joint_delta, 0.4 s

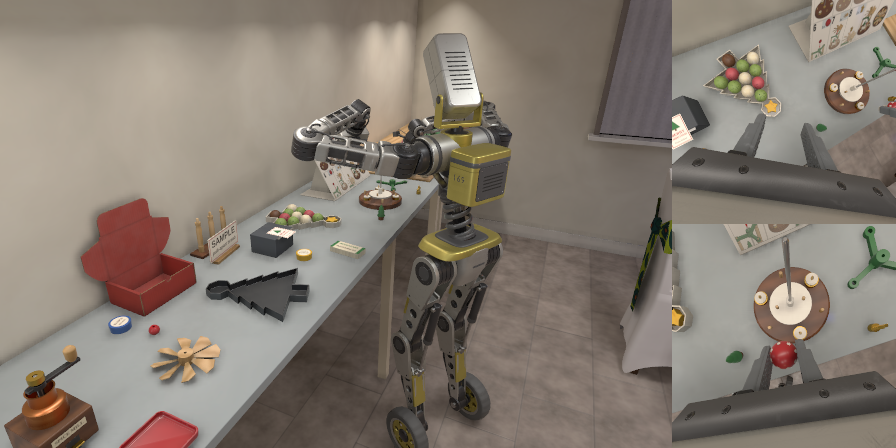R joints 102 45 -106 116 -103 66 53, 462 -130 177, 35 14 -93, 37 -93 1, 32. L joints 110 61 -85 133 -94 86 63, 399 188 312, 49 -9 -87, -17 -99 0, 50. Torso joints 474. Base. Camera -970 1143 774, 76 -50 -41, -55 -83 -1

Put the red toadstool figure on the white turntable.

R444518516390618421057490 L500499500500500500500500 B500500500
